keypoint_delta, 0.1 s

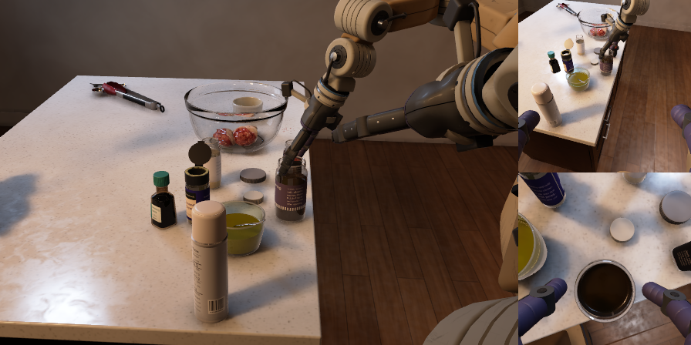R 72 455 1012, -38 91 17, 42 0 91, 68, tips 0 -42 146, 0 42 147. L 151 203 535, -16 49 85, 98 -5 21, 120, tips 0 69 146, 0 -68 147. Camera 581, 1 43 90, 100 -1 0

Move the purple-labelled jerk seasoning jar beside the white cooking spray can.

R501502500504500507498500492t500505500i500495500 L495513504481481505524511500t500490500i500511500
